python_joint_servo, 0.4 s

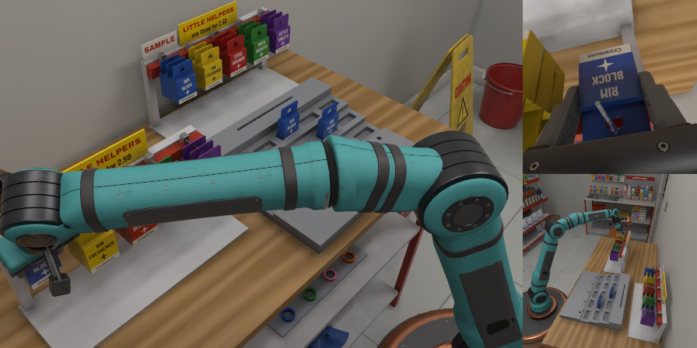R joints -31 20 74 -23 69 55, 845 372 172, 44 -16 -88, 34 94 -1, 57. Camera 313 716 854, 28 -68 -68, -91 -40 2
arm.servo_j([-0.537, 0.346, 1.287, -0.400, 1.212, 0.967])
arm.gripper.move(0.057)

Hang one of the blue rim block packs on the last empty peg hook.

arm.servo_j([-0.537, 0.348, 1.284, -0.401, 1.214, 0.966])
arm.gripper.move(0.072)
